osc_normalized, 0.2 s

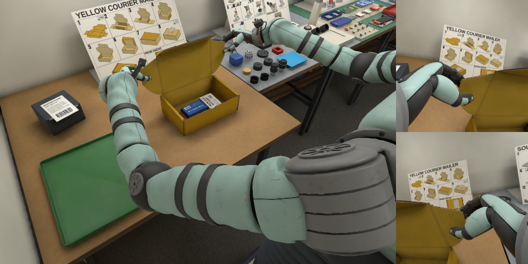R 688 -165 172, 27 80 -53, 95 -32 0, 26, tips 13 19 104, 18 57 105, 4 59 105. L 709 150 171, 17 -83 -53, -98 -20 -1, 25, tips 13 -22 104, 18 -58 105, 3 -59 105. Base. Camera 49 453 647, 55 -43 -72, -62 -79 0

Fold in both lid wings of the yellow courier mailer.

[0.000, 0.000, 0.000, 0.000, 0.000, 0.000, 0.54, 0.001, 0.016, 0.000, 0.000, -0.027, -0.002, 0.000, -0.023, 0.000, 0.000, 0.000, 0.000, 0.000, 0.000, 0.000, 0.54, 0.001, -0.019, 0.001, 0.000, 0.016, 0.000, 0.000, 0.019, 0.000, 0.000, 0.000, 0.000]
